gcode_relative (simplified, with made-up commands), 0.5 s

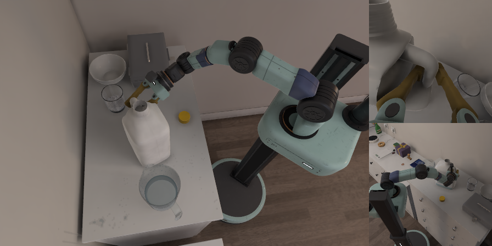R 299 -452 176, 86 -34 -39, -39 -92 -7, 16. Camera 558 -91 832, -42 -25 -87, -58 81 4

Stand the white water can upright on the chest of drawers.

G91 G1 X-0.9 Y-0.5 Z1.0 A-0.3 B0.1 C-0.5 S0.0
